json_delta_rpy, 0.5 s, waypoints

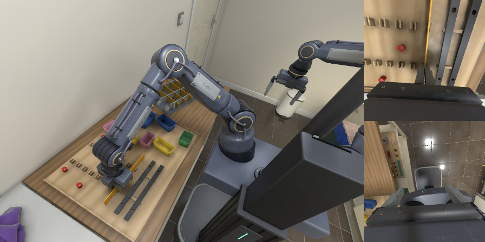R 303 52 284, 0 0 -100, 0 -100 0, 110. L -312 499 46, 0 0 -100, -2 -100 0, 2. Base. Camera -503 248 695, 68 21 -70, 43 -89 15

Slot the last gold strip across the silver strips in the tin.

{"right": {"position": {"x": -0.1, "y": -0.2, "z": 0.0}, "rotation": {"roll": 0.1, "pitch": 0.0, "yaw": 0.0}}, "left": {"position": {"x": 31.9, "y": 6.0, "z": 70.2}, "rotation": {"roll": -0.2, "pitch": 0.0, "yaw": 7.1}, "grip": 0.00}}
